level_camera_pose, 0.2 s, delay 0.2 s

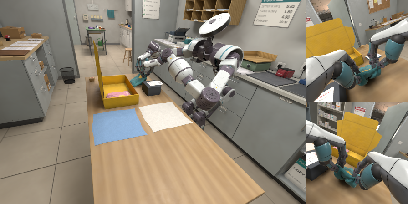R -66 430 1236, -2 95 -32, -84 -19 -51, 0, tips 18 55 150, 35 66 154, 5 70 155. L -33 432 1146, -25 95 20, 95 19 26, 2, tips 23 -48 152, 30 -71 154, 6 -70 154. Base. Camera 525, 4 52 86, 100 -7 0
R483607559498595468416481449000t500500500i500500500m500500500 L492608537475595520595519526002t500500500i500500500m500500500 B500500500

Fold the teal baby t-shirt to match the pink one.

R479601558495595469416479449000t507527487i494480490m501486493 L488601534474595518594521526001t501480493i500513495m500505498
